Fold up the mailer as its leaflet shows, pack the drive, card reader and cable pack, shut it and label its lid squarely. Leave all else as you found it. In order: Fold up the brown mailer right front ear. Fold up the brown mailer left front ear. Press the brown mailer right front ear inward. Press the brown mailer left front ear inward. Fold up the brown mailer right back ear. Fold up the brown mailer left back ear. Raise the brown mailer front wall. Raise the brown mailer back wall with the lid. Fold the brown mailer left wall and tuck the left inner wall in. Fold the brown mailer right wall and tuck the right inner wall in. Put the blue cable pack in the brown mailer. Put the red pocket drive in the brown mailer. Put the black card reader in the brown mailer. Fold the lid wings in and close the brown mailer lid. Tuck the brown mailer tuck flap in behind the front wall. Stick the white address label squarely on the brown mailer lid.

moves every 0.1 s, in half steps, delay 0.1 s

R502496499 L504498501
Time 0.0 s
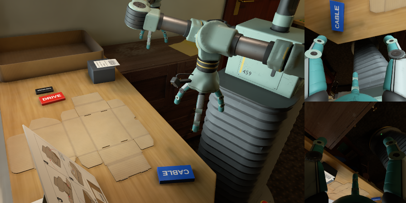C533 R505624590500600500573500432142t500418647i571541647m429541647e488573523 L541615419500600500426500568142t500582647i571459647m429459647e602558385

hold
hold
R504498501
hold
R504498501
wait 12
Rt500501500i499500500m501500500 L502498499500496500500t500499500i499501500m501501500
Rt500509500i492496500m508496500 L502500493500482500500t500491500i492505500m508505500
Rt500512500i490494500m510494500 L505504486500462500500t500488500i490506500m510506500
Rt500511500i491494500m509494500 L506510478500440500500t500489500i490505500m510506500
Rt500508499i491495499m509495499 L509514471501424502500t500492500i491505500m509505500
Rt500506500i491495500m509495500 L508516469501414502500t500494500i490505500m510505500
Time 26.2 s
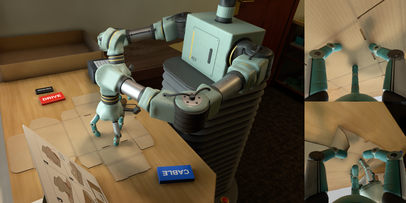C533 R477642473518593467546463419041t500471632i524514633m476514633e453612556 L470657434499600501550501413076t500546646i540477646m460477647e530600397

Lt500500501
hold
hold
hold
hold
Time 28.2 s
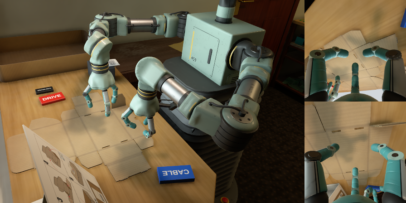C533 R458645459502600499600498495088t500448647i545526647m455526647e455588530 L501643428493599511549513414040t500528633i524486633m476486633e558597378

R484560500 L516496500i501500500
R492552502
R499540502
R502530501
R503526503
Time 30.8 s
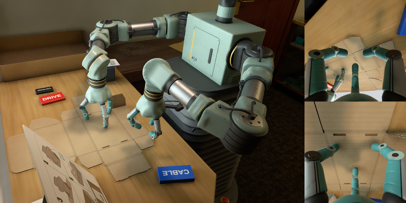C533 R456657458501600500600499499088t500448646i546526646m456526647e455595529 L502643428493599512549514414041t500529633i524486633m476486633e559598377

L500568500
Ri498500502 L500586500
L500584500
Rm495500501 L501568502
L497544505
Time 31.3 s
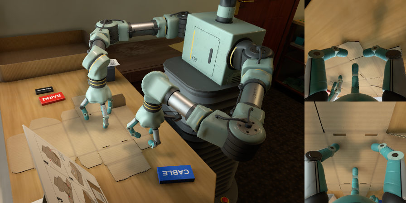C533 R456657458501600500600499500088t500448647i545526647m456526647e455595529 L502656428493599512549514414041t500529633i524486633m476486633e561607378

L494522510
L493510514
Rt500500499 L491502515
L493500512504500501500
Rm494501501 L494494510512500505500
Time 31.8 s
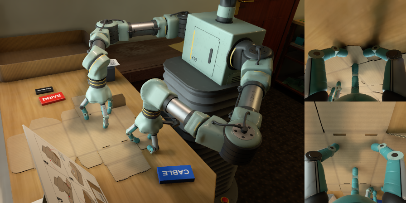C533 R456657458501600500600499500088t500448647i545526647m456525647e455595529 L501660429493599512549514414042t500531632i524486633m476486633e559608379

Ri498501501 L496486507517500508500t500497500
L498480507520500511500t500495500
L498472507522500513500t500494499
L496464509520500513500t500492498
Rt500500501 L493456514517500510500t500491497
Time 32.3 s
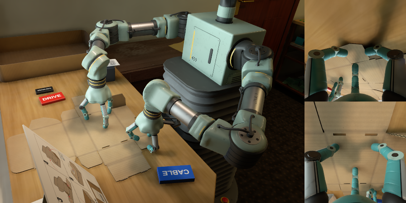C533 R456657458502600500600498500088t500448646i546526647m456526647e455595529 L501657430487597522549526416044t500534635i524486633m476486633e565611377

Rm493502501 L488452524515502509500t500490497
L482450534t500488496
L475452546
Ri497502501m492502500 L468458558505502503500t500487496
L462468566507502504500
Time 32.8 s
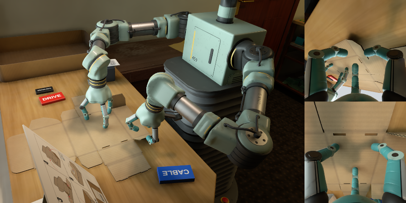C533 R456657458501600500600499500088t500448647i546526647m456526647e455595529 L499647434483594528547533418039t500525630i524486633m476486633e562608378

L462480568509500504500
L462492568t500502503
Rt500499500 L464506566t500504503
L467522561t500505503
L472534549t500505502
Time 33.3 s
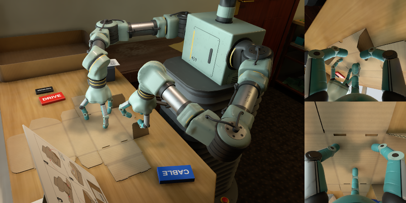C533 R456657458501600500600499500088t500449647i545527646m455526646e455595529 L491645447482593532546537419036t500522631i524486633m476486633e551610383

Rt500499500 L481542536t500505502
Ri498500501 L486544526t500505502
L492540517t500505501
Rm493501501 L495534512
Rt500498500 L496528507
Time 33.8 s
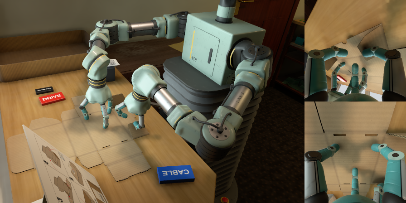C533 R456657458501600500600499500088t500448647i545526646m454526646e455595529 L488653453482593532546537419041t500529633i524486633m476486633e547616387

Ri498500502 L497516505
L499496502
L501472496
L507452488
Rm494502501 L514436476t500499500
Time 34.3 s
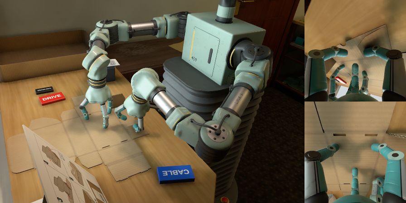C533 R456657459501600500600499500088t500448646i545526646m454526646e455595529 L488654454482593532546537420042t500530633i524486633m476486633e547615387

L521426463
L521432461
L516454473t500499500
Rm494502502 L509476487
Ri499501502
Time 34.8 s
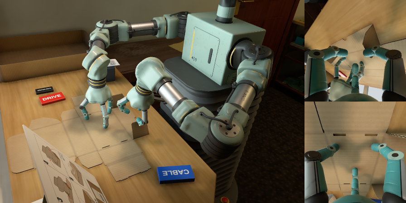C533 R456657458501600500600499500088t500448646i545526647m455526646e455595529 L491642448481593532546538420041t500529633i524486633m476486633e551608383

hold
hold
Rm494502501
Rt500500501
Ri499500501
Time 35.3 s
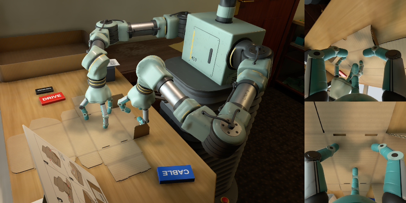C533 R456657459502600500600498500089t500447647i545526647m455526647e455595529 L491641447481593532546537420041t500529633i524486633m476486633e551608383

R501514504t500507500i493496500m504497500 L499496498498500501500
R501486504t500511497i490494496m509495496 L501492496495500497500
R504450507501506502500 L504488491490500494500
R509408516501518502500t500511493i490494492m511494494 L509488487485500491500
R520388530499534502500t500511490i489493488m512493488 L513488486481500491500
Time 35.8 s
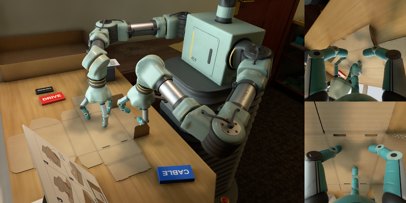C533 R456654459501600500600499498069t500457644i536521644m462522644e455591530 L491641446483594530547534419041t500529633i524486633m476486633e550605383

R529410546501552502500t500512489i490494490m511493489e491464536 L517490485478500489500
R536442557500564500500t500511495i496498500m505497500e489490544 L514494484476500488500
R537472561500572500500t500512496i486492496m514492496e489514544 L512496482476500486500
R537488562500576500500t500495502i498499498m502499498 L511498480477500485500
R535494563500578500500t500494499i501501496m499501495 L511500480478500487500
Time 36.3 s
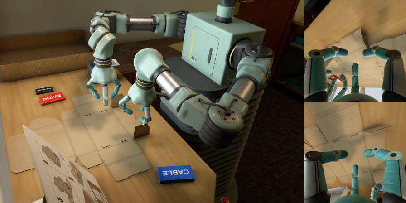C533 R462640468500600500592500461034t500476634i522513635m478513636e452588538 L494640442491598516549518415041t500529633i524486633m476486633e546597384

R538496564500578500500t500496499i505503500m496503499 L513502480478500487500
R540498564502578499500t500503498i503502500 L514510482478500487500
R536508559502570499500t500503499 L513518486481500491500
R529526548499558498500 L508526492
R521544534499540498500 L505534497
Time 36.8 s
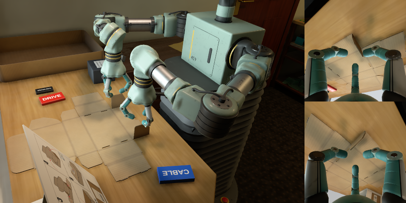C533 R469640480500600500561500421041t500471633i525514632m475515633e451594547 L496642438499600502550502413041t500529633i524486633m476486633e543592385

R511556520 L502548499498500499500
R506562509500510500500 L502556499
R503562503 L502558499
R502550501 L502548501
R502532501 L502530501
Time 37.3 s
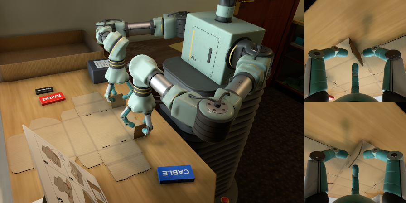C533 R470653483500600500550500413041t500471633i525515632m475515633e452603550 L497653437500600500550500413041t500529633i524486633m476486633e543599386

L502514501
hold
hold
hold
hold
hold
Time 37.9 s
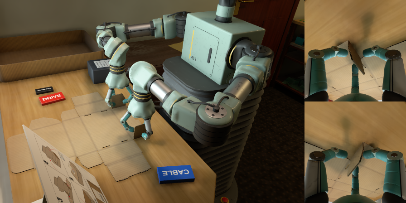C533 R470655483500600500550500413041t500471633i525515632m475515633e452604550 L497655437500600500550500413041t500529633i524486633m476486633e544600386

hold
L504498501
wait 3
Rt500504500i497498500m503498500 Lt500496500i497502500m503502500
Rt500505500i496498500m504497500 L501496502t500495500i495503500m504502500
Rt500505500i496498500m505497500 Lt500495500m504502500
Rt500504500i496498500m505497500 Lt500496500i495502500m504502500
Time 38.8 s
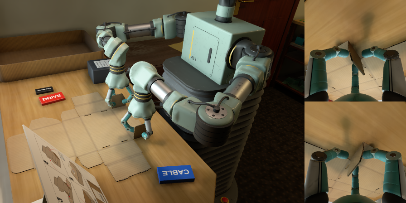C533 R470655483500600500550500413033t500476633i522513632m479512633e452604550 L497655437500600500550500413032t500524633i521488633m479488632e544600386

Rt500503500i496497500m505497500 Lt500497500i495503500m504503500
Rt500503500i496497500m505497500 Lt500497500i495503500m504503500
Rt500503500i496497500m505497500 L502498501t500497500i495503500m504503500
Rt500504500i496498500m505497500 Lt500496500i495503500m504502500
Rt500504499i496498500m505497499 Lt500496500i495503500m504502500
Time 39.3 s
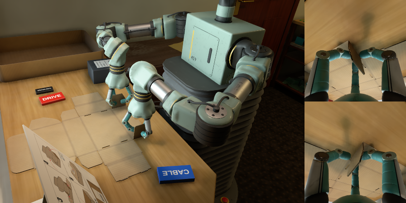C533 R470655483500600500550500413020t500480633i516509632m486508633e452604550 L497655437500600500550500413020t500519633i514492633m484491633e544600386

Rt500504499i496498500m505497499 Lt500496500i495503500m504502500
Rt500504500i496498500m505497500 Lt500495499i495503499m504502500
Rt500504500i496498500 Lt500495499i495503499m504502500
Rt500504500i496498500m504498500 Lt500495500i495503500m504502500
Rt500504500i496497500m505497500 Lt500496500i496502500m504503500
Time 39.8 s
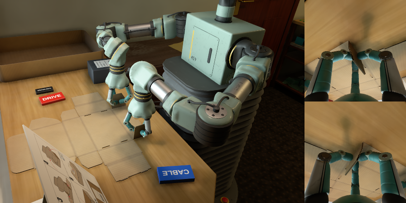C533 R470655483500600500550500413007t500487633i510506633m492505633e452604550 L497655437500600500550500413006t500512633i507495633m490494633e544600386

Rt500499500i496497500 Lt500501500i496503500m504503500
Rt500499500i496497500m504497499 Li497503499m505503500
R502498499i495497500
Rt500502499i498499499m503498498 Lt500495498i496503496m504501497
Rt500506497i495497495m507496494 Lt500492496i492505493m507503493
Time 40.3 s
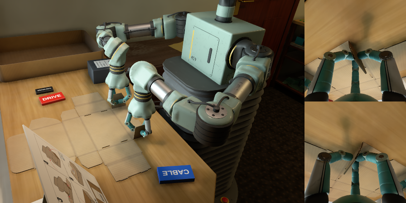C533 R471655483500600500550500413004t500486633i507504634m494504634e452604550 L497655437500600500550500413003t500513633i506496634m493496634e544600386

Rt500509495i491495492m511494491 Lt500489494i488507489m511505490
Rt500509494i490494490m512492489
Ri489494491
L502498501
Rt500508495 L501498502
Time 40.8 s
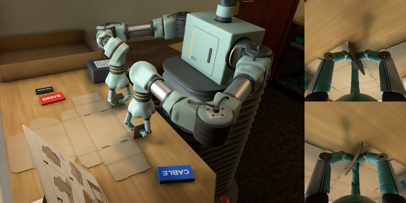C533 R471655483500600499550500413001t500488632i507504632m495504633e452604550 L497655438500600500550500413001t500511632i505495633m494495632e544600386

R502498501
hold
L502498501
R502496501
hold
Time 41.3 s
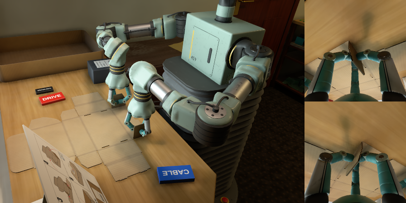C533 R471655483500600499550499413001t500489632i507504632m495504633e452604550 L497655438500600500550500413001t500511632i505495633m494495632e543600386

R502496501 L501498502
R502498499
hold
hold
R502498501 L502496501
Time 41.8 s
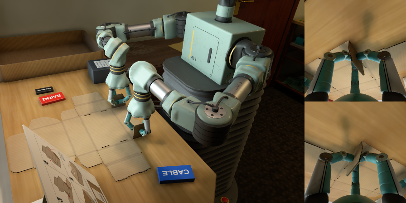C533 R471655482500600500550500413001t500489632i507504632m495504633e452604550 L496655438500600500550500413001t500511632i505495633m494495632e543600386

hold
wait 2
R507496504 L507498504
R512496507 L512498507
R520498513 L522498511
R527498516 L526498514
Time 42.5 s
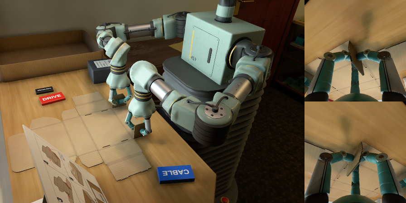C533 R472655483500600499550500413001t500489632i507504632m495504633e452605550 L498655439500600500550500413001t500510632i505495633m494495632e543600386

R527498518 L529498515
R523498515 L524498512
R515498510 L517498508
hold
hold
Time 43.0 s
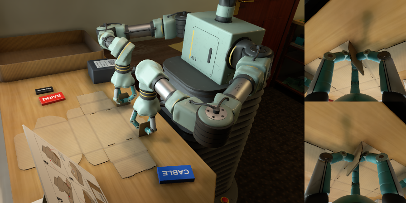C533 R476655485500600499550500413001t500489632i507504632m495504633e452605551 L501655441500600500550500413001t500511632i505495633m494495632e544601386

hold
Rt500505497i492495494m509494493 Lt500494496i491506493m508505494
Rt500502499i497498498m503498498 Lt500498499i497502498m503502498
Rt500499500i501500500m499500500 Lt500501500i501500500m499500500
Rt500498500i502501500m498501500 Lt500502500i502499500m498499500
Rt500496500i503502500m497502500 Lt500504500i503498500m497498500
Rt500496500i504502500m496502500 Lt500504500i504498500m496498500
Rt500488500i511506500m487507499 Lt500512501i513494500m489494500
